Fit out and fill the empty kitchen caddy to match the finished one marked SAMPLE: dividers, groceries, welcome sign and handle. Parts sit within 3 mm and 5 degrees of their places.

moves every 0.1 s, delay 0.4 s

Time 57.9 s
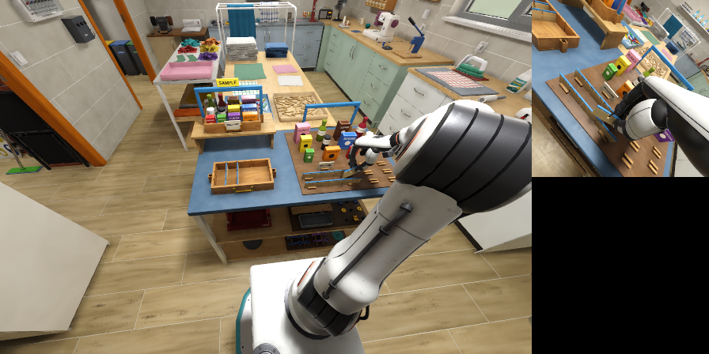C549 R598640385501600498456502590000t521557676i532576678m511576677r486560580l469559572e554534288

R450498501498482501500
R450498501498481500500
R450497501498481500500
R450497501498482500500
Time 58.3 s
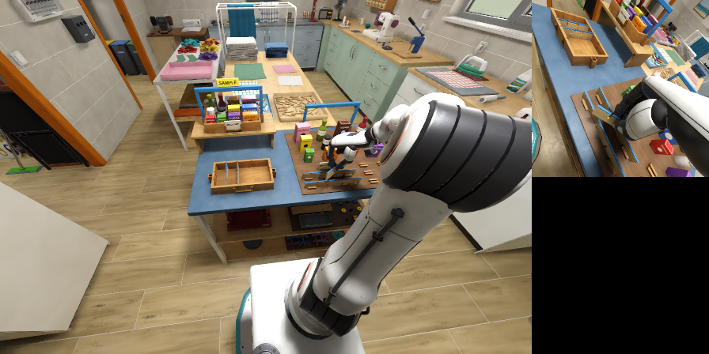C549 R576639385504600495434507575000t520557676i532576678m510576677r486560580l469559572e548533287

R449498501498482500500
R448498501499482499500
R448498501499483499500
R447498500499483499500
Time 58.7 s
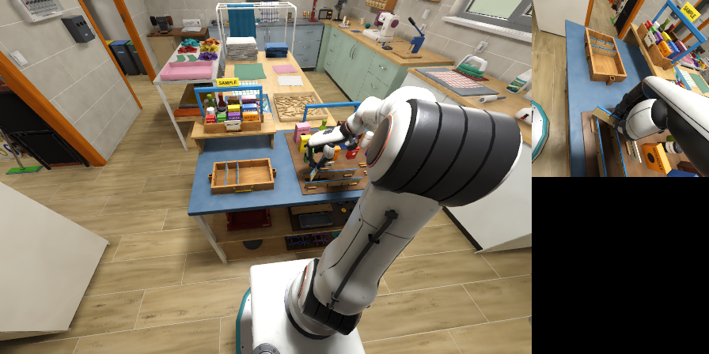C549 R555638386508600494416510554000t520557676i532576678m510576677r486560580l469559572e544533289

R446497500499484500500
R446498501499484500500
R446498501499485500500t507538482i498481492m497480489r499501499
R448500502500487500500
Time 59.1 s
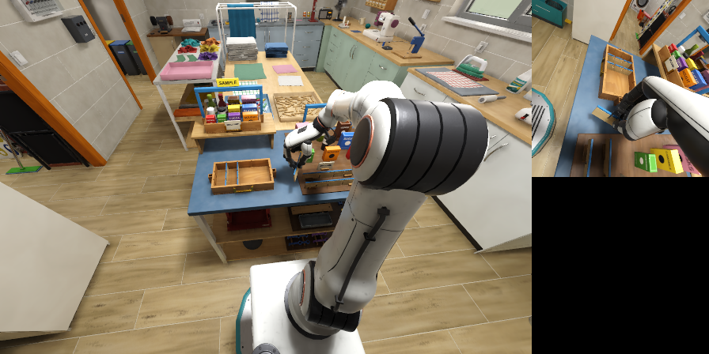C549 R533637387512599494405514529000t520557676i532576678m510576677r486560580l469559572e540533292

R448501502500489500500
R451504504500491500500i495483493r500501500
R456507505501494500500
R467510506501496501500
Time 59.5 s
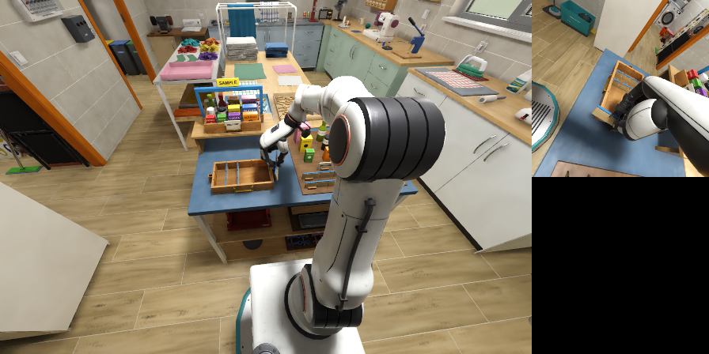C549 R510637389516599496401516506000t521557676i532576678m510576677r486560579l469559572e534535297

R482512506i496481492
R493510505
R499505502
R501500500
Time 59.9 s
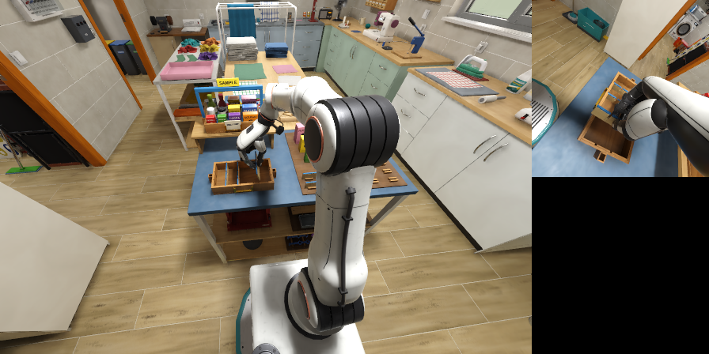C549 R489639391519598498402518492000t522557676i534576678m510576677r486561579l469559572e528538304

hold
hold
hold
hold
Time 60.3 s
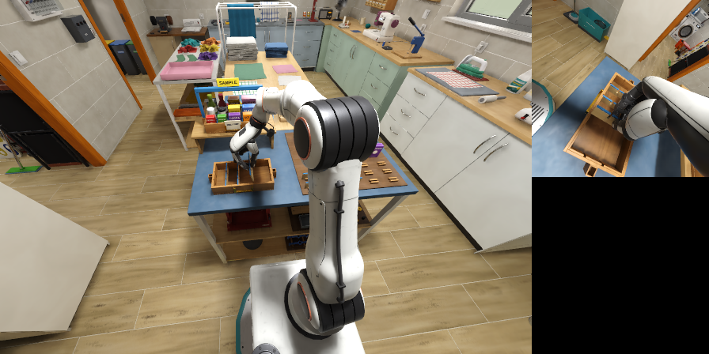C549 R484643393518598498402518490000t522557676i535576678m510576677r486561579l469559572e526540308

R503500499
hold
hold
hold
R501502499500501502500
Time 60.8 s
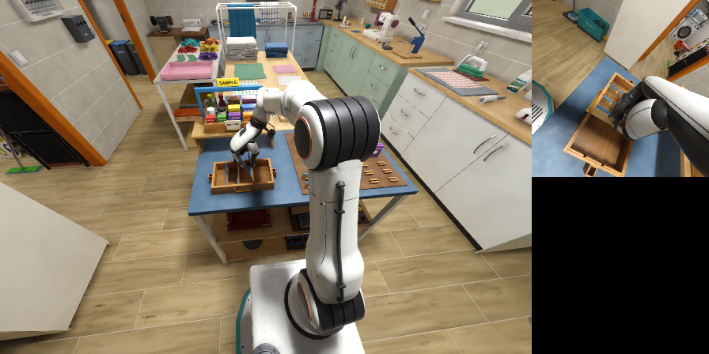C549 R484643393517598499402517491000t522557676i535576678m510576677r486561579l469559572e526540308

R501505500499501504500
R502506500
R502505500
R501503499
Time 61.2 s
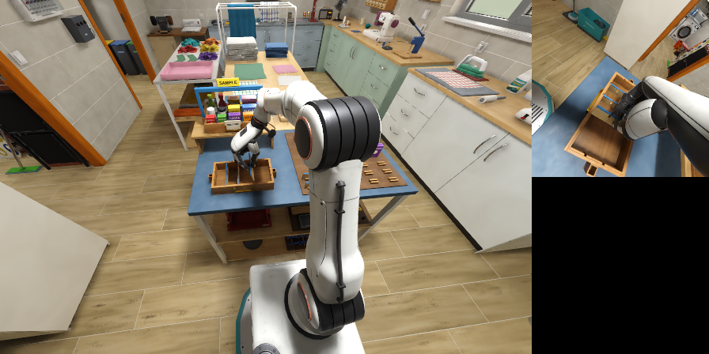C549 R484643393517599499402517491000t522557676i535576678m510576677r486561579l469559572e526540308

R501501499501500500500
R501500499502500501500
R500500498502500501500
R501500498501500502500
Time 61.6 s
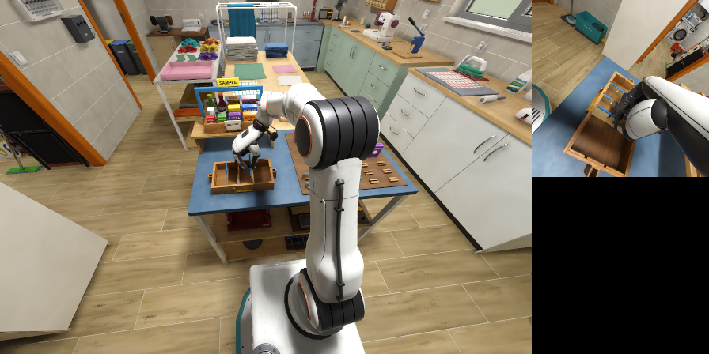C549 R484646394514599497401514491000t522557676i535576678m510576677r486561579l469559572e526541309

R501500499501500504500
R503500499500500507500
R505501499499500509500
R506502499499500509500
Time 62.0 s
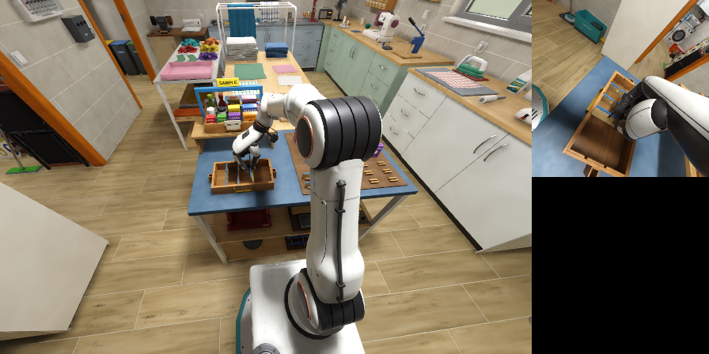C549 R484647393513599500401513492000t522556676i535576678m510576677r486561579l469559572e527540308

R506502499499500508500
R505502499499500506500
R504503500500500504500
R502501499500500502500
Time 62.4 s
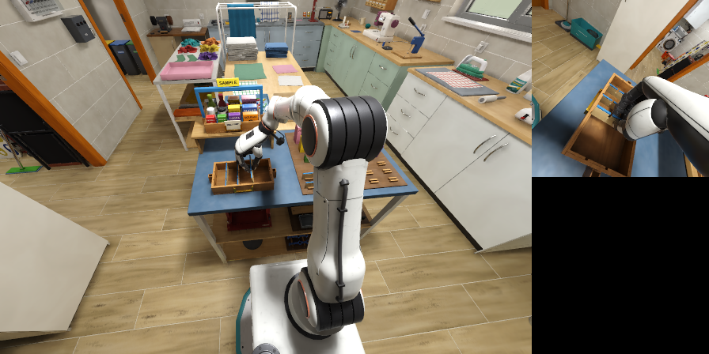C549 R485647394502600500400502492000t522557676i535576678m510576677r486561579l469559572e528540308

hold
hold
hold
R501505500
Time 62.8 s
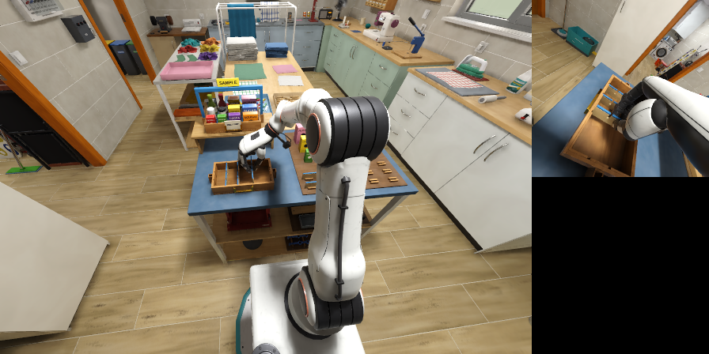C549 R486649394494600499401494492000t522557676i535576678m510576678r486561579l469559572e531541310

R501512500
R501515499
R501514499
R501513499
R501512499
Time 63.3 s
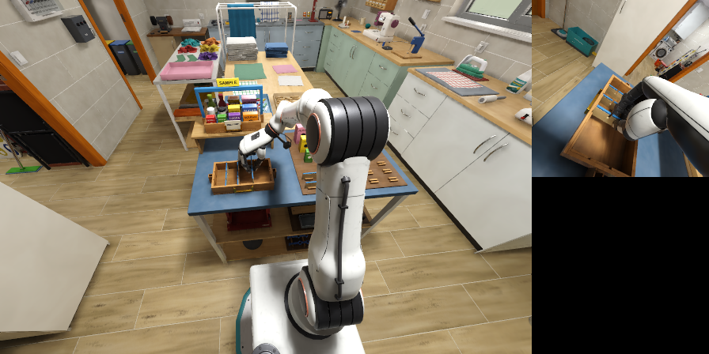C549 R486649394494600499401494491000t522557676i535576678m510576678r486561579l469559572e531541311

R501507499
hold
hold
Rt505529488i496486495m497484492
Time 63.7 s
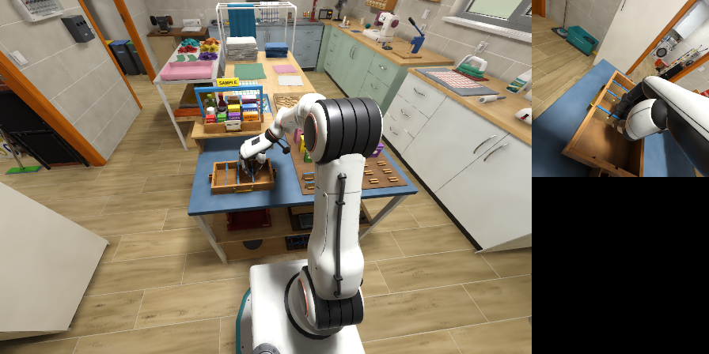C549 R486656394494600499401494491000t522557676i535576678m510576678r486561579l469559572e530543313

Rt501510497i499495499m499494498
Rt500499500i500501500m501500500
Rt500499500m501501500
Rt500499499i500502499m500502499
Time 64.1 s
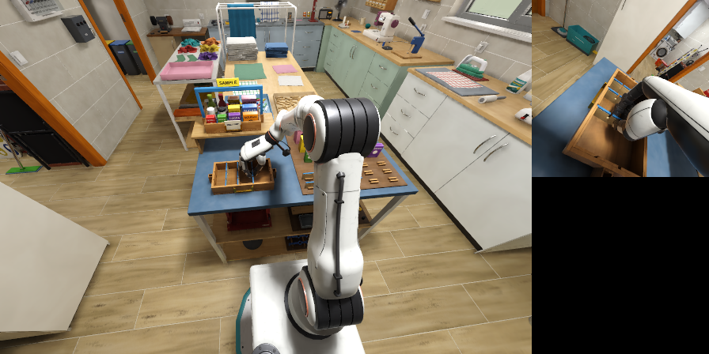C549 R486658394494600499401494491000t522557676i535576678m510576678r486561579l469559572e530543314

Rt500498499i500502499m500502499
Rt500495500i500506500m500506500r500499502l500499502
Rt500495500i499506500m499505500r500500505
Rt499497501i499504500r500498505l501497507
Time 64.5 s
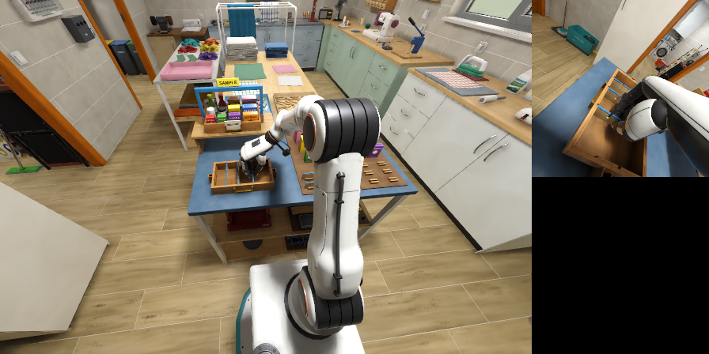C549 R486658394494600499401494491002t522554676i535578678m511578678r486561579l469559572e530543314

Ri499501500r500497509l501499505
Rl501499503
Rr500501505l501498504
R500498499r500500503l501498504
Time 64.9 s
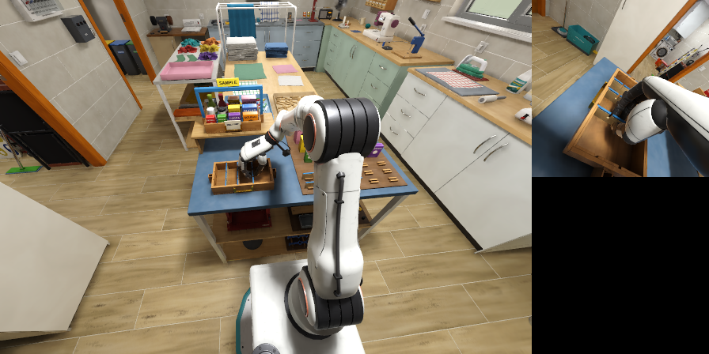C549 R486658394494600499401494491013t522549676i534584678m510584678r486560583l468558574e530543314

R500492499r500500503
R501486499l501500502
R501482499r500499502l500501502
R501483499
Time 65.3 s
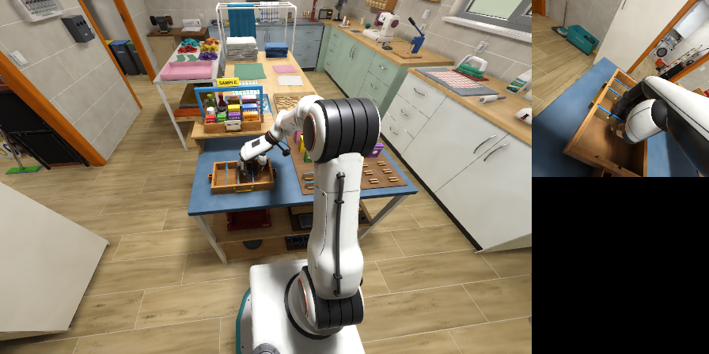C549 R486658394494600499401494491013t521549677i534584678m509584677r486558591l470555580e530543314

R501489499
hold
hold
R508493499
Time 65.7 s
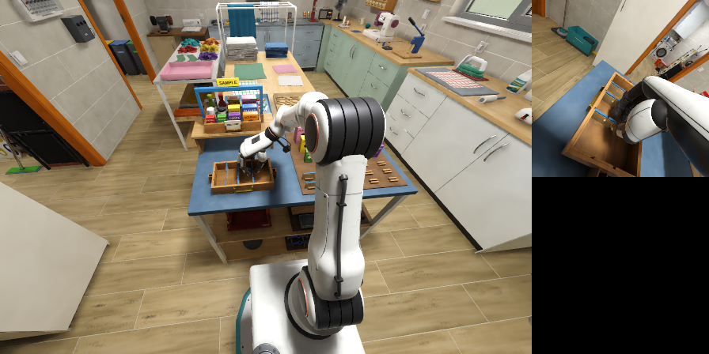C549 R486652394494600499401494492013t521549677i534584678m509584677r486557594l470555584e531542312

R518487497500501500500
R532486495500506500500
R541490494500512500500
R543493494500516500500
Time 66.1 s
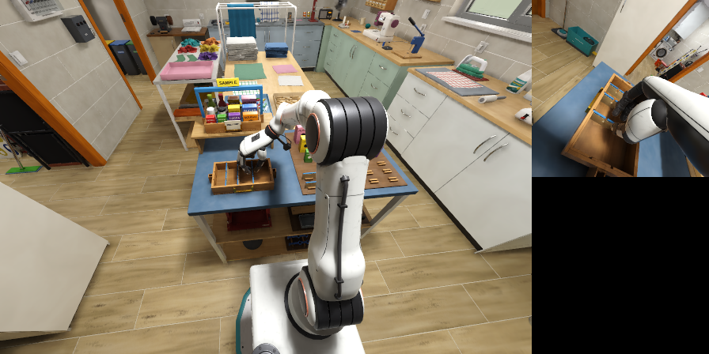C549 R486650393494600499401494491013t521549677i534584678m509584677r486557594l469555584e531541311

R541495494500517500500
R538497495500517500500
R536498495500518499500
R533498495500518499500
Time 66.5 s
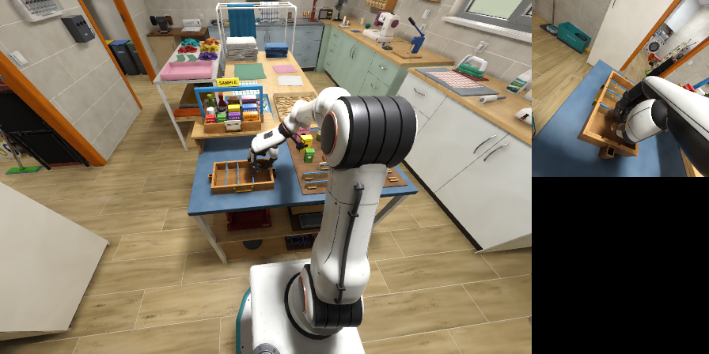C549 R500645392494600500400494504013t521549677i534584678m509584677r486557594l469555584e535538305

R531498495500518499500
R530498496500517499500
R530498496500518499500
R529499495500518499500
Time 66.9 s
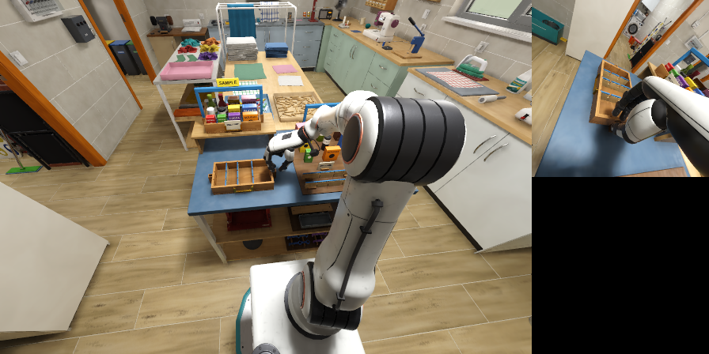C549 R517644390493600502405493530013t521549677i534584678m509584677r486557594l469555584e539534295

R528499495500518499500
R528498496500518499500
R529498496500518499500
R529499496500517499500
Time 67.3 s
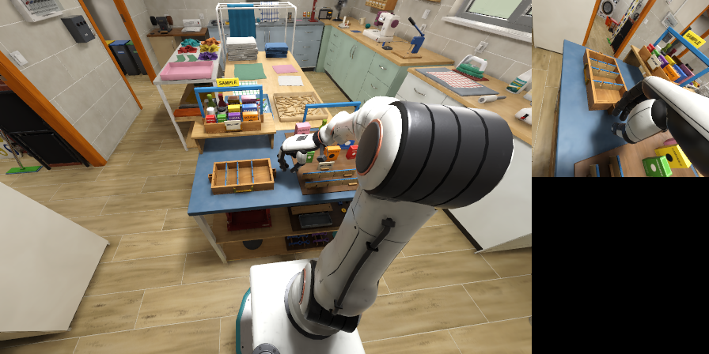C549 R530644388494600503417493555013t521549677i534584678m509584677r486557594l469555584e540532287

R529499496501517499500
R530499496501518498500
R531499495500518498500
R532499496500518499500
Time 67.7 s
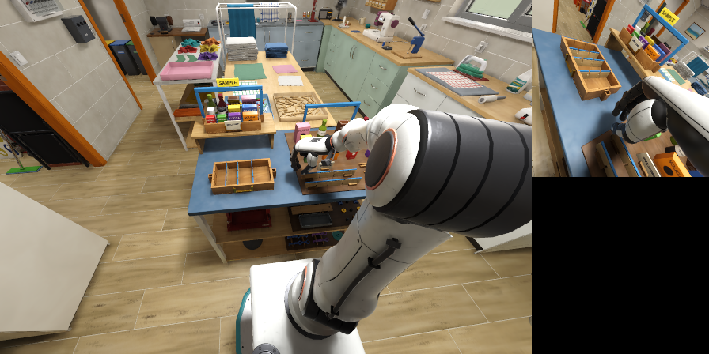C549 R542643386494600504435493576013t521549677i534584678m509584677r486557594l469555584e540530279

R534500496500518499500
R537501495500518499500
R539502495500517499500
R542504495500515498500
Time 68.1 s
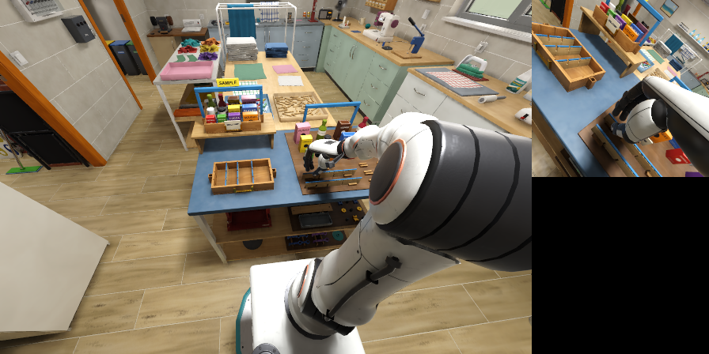C549 R556643384496600506457493590013t521549677i534584678m509584677r486557594l469555584e538529273

R541507495500512498500
R531511497
R519512498
R508508499
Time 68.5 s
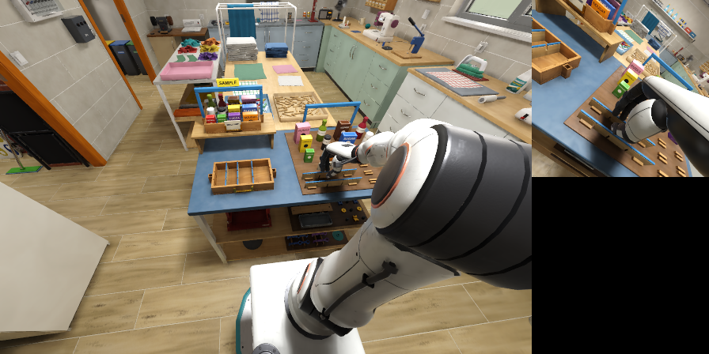C549 R572644382497600507483493598013t521549677i534584678m509584677r486557594l469555584e538529271

R502502499500500499500
hold
hold
hold
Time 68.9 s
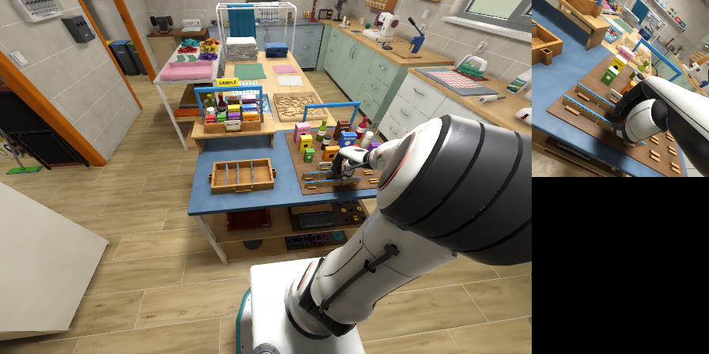C549 R584648380499600507491493599013t521549677i534584678m509584677r486557594l469555584e541530275

R500500500
hold
R499500500
R499500500
hold
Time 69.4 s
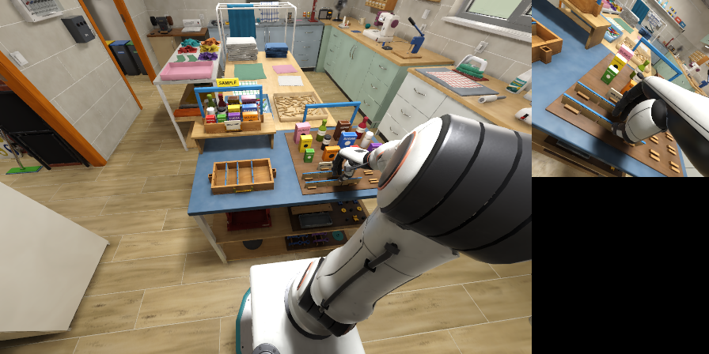C549 R584649380499600507491493599013t521549677i534584678m509584677r486557594l469555584e541530275

hold
R499505501
R499511501499500500500
R499516500
R500516500
R500514500
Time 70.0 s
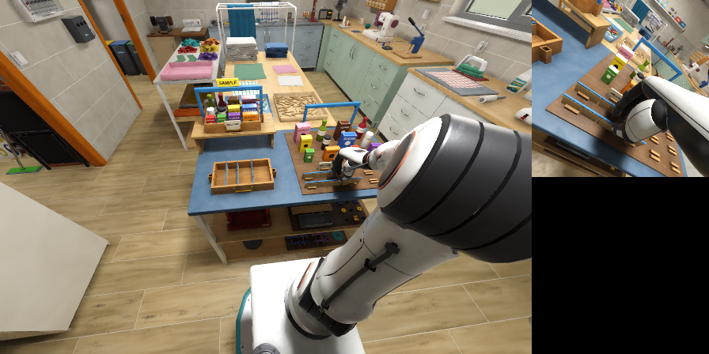C549 R584649381499600507491493599013t521549677i534584678m509584677r486557594l469555584e541530275

R500510500500501499500
hold
R499502499
R500500499500500500500
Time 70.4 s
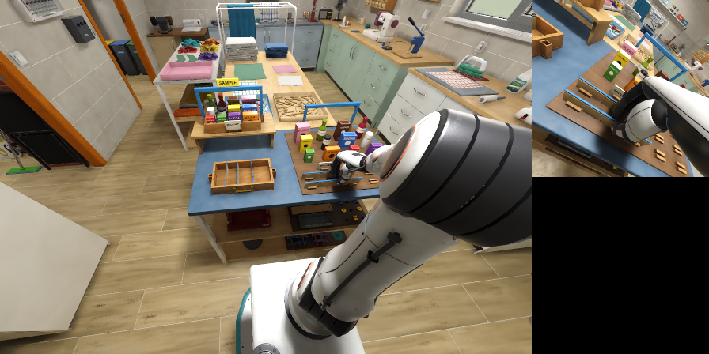C549 R584655381499600506491494599013t521549677i534584678m509584677r486557594l469555584e544531279

hold
R500499500
Rt500503500i500497500m500498500
Rt500505500i500495500m500496500
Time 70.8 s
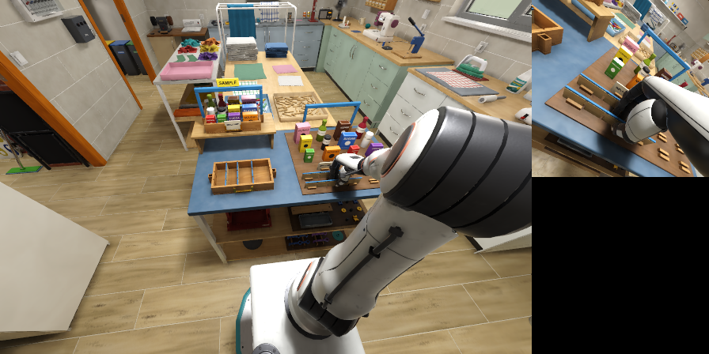C549 R584658381500600506491494599013t521549677i534584678m509584677r486557594l469555584e545531280

Rt500505500i500495500m500496500
Rt500505500i500495500m500496500
Rt500504500i500495500m500496500
Rt500500499i500499500m500496500
Rt500501499i499498499m499500500
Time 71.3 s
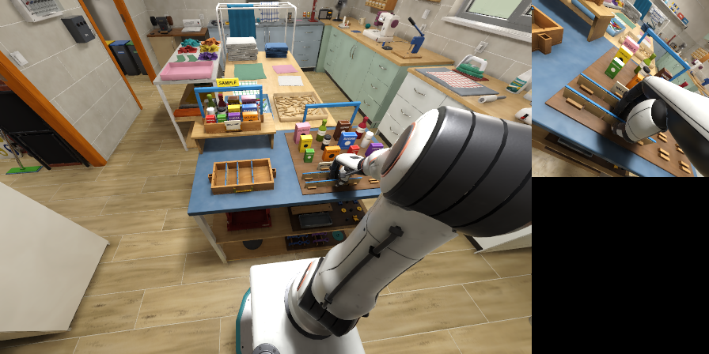C549 R584658381500600505491495599009t521552677i534582678m509582678r486557594l469555584e545531280

Rt502517494i498492497m499494497r500501498l501500499
Rt504532487i497485494m499488493r500500496l501501496
Rt505542481i495480491m499482490r500500496
R500497500r500500496l501501496
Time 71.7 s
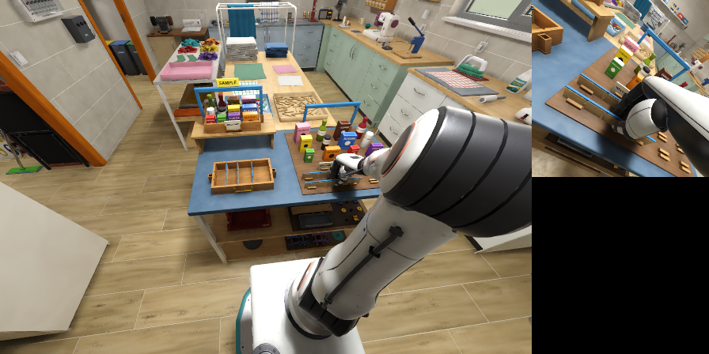C549 R584658381500600505491495599002t521554677i534578679m509578678r486557594l469555584e545531280

R499489500t505539482i495480491r500500496l501501497
R496480500i496479491r500500496l501501497
R485477500r500501496l500501497
R473478500r500501496l500501497
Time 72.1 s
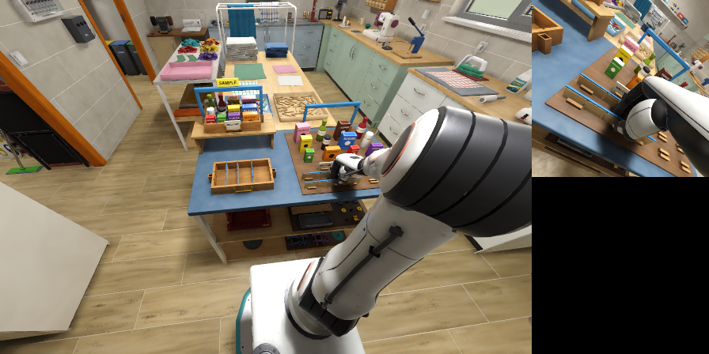C549 R584658381500600505491495599000t521557676i534577678m510577677r486557591l470556581e545531280

R461481500
R454485501m497482490r499501496l500501497
R450488502
R450491501
